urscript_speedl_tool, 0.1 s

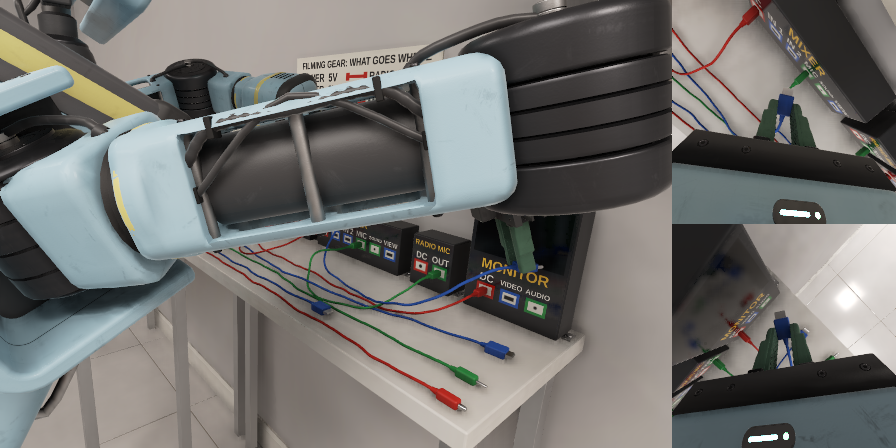R 263 178 542, 38 93 5, 14 0 -99, 19. L 20 202 810, 8 93 36, 98 0 -22, 19. Base. Camera 309, 1 25 97, 100 -5 0

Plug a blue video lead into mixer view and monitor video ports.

speedl(in_tool([-0.036, -0.044, 0.016, 0.25, 0.01, -0.62]), a=5) # right
rq_move(255) # right
speedl(in_tool([-0.043, 0.094, -0.001, -0.22, 0.01, 0.65]), a=5) # left
rq_move(255) # left
set_base([0.000, 0.000, 0.00])
